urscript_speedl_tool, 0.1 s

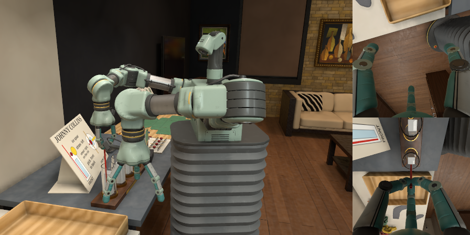R -286 408 1060, 1 100 0, 74 0 -68, 2, tips 0 -9 146, 7 4 146, -8 4 146. L -110 398 696, 0 100 0, -6 0 100, 142, tips 0 82 147, 71 -41 147, -71 -41 147. Base. Camera 670, 0 26 97, 100 -1 0

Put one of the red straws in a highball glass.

speedl(in_tool([0.000, 0.006, 0.014, 0.00, 0.00, 0.00]), a=5) # right
rq_move(254) # right
set_thumb([0.000, 0.000, 0.000]) # right
set_index([0.000, 0.000, 0.000]) # right
set_middle([0.000, 0.000, 0.000]) # right
speedl(in_tool([0.000, 0.000, 0.000, 0.00, 0.00, 0.00]), a=5) # left
rq_move(0) # left
set_thumb([0.000, 0.000, 0.000]) # left
set_index([0.000, 0.000, 0.000]) # left
set_middle([0.000, 0.000, 0.000]) # left
set_base([0.000, 0.000, 0.00])
